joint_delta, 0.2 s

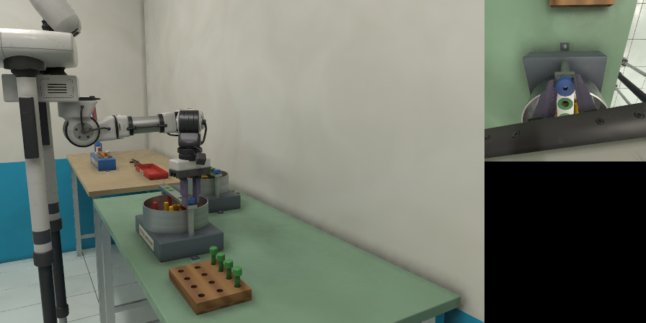R joints -8 93 85 115 85 93 143, 529 -340 988, -1 0 -100, -94 -34 1, 27. Torso joints 687. Base. Camera 283 -1406 1290, 35 92 -17, 94 -35 1

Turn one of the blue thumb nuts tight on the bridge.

R500500500500500500503511 B500500500
